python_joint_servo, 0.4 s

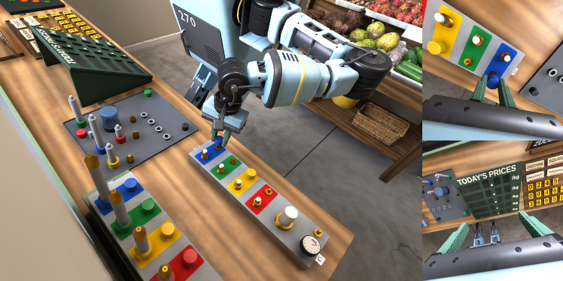R joints 140 38 -77 97 116 -115 67, 438 -193 374, 0 0 -100, 0 -100 0, 110. L joints 104 86 -87 129 85 -85 60, 353 396 70, 0 0 -100, 30 -96 0, 25. Torso joints 430. Base. Camera 739 676 575, -53 -43 -73, -72 68 12
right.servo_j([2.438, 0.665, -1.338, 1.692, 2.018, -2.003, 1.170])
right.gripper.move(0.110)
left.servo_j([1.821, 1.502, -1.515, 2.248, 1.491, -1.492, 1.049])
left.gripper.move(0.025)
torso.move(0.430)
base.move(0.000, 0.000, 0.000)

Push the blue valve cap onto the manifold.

left.servo_j([1.813, 1.500, -1.520, 2.247, 1.483, -1.483, 1.051])
left.gripper.move(0.016)
